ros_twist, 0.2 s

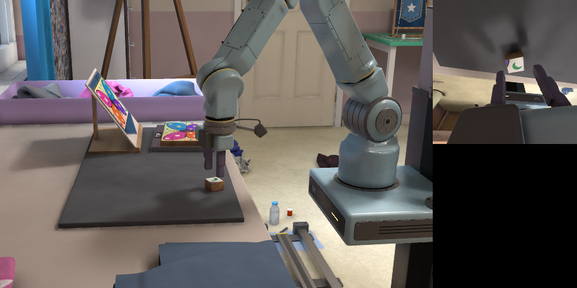R 474 191 61, 0 0 -100, 37 -93 0, 44. Camera 625 1346 482, -12 -95 -30, -99 12 1

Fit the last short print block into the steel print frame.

twist: {linear: {x: -0.001, y: 0.004, z: -0.006}, angular: {x: 0.00, y: 0.01, z: 0.01}}
gripper: {position: 0.044}
